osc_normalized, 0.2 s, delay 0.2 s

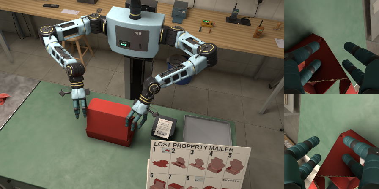R 574 -141 999, 51 22 -83, -75 -36 -56, 39, tips 18 -28 131, 19 27 131, -19 28 131, -19 -28 131. L 578 132 999, 50 -25 -83, 73 -39 56, 40, tips 19 28 131, 19 -28 131, -19 -28 131, -19 28 131. Base. Camera 1163 267 1882, -66 -12 -74, -23 97 5

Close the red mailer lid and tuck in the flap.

[-0.035, 0.014, -0.022, -0.010, -0.044, 0.000, 0.30, 0.000, 0.000, 0.000, 0.000, 0.000, 0.000, 0.000, 0.000, 0.000, 0.000, 0.000, 0.000, -0.032, -0.005, -0.013, -0.002, -0.044, -0.001, 0.28, 0.000, 0.000, 0.000, 0.000, 0.000, 0.000, 0.000, 0.000, 0.000, 0.000, 0.000, 0.000, 0.000, 0.000, 0.000]
